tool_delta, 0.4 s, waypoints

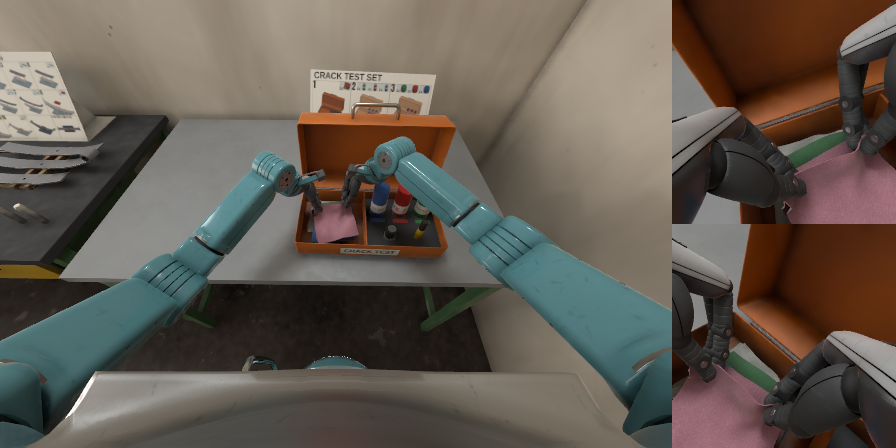R 31 504 443, -30 91 -30, -23 23 94, 0, tips 15 38 125, 22 49 125, 5 48 125. L -53 510 430, 39 91 -17, 13 -23 -96, 0, tips 18 -41 125, 19 -53 126, 5 -48 126. Base. Head 0 54. Camera 1398, 0 81 58, 100 0 0

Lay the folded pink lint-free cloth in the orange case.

R499504501501500502500t502515494i498492496m500499498 L499496502498499501501t498485494i501509496m500502497 B500500500
